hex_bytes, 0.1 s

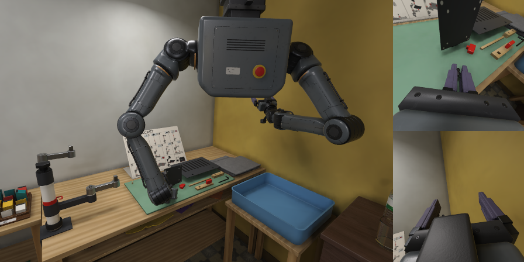R 393 107 1220, -10 -39 92, 99 -6 9, 94. L -119 592 935, 9 50 86, 99 0 -11, 12. Base. Camera 1394, 1 26 97, 100 -2 0

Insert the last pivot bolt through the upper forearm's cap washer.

800800800800800800000872721781809736800FF4800800800
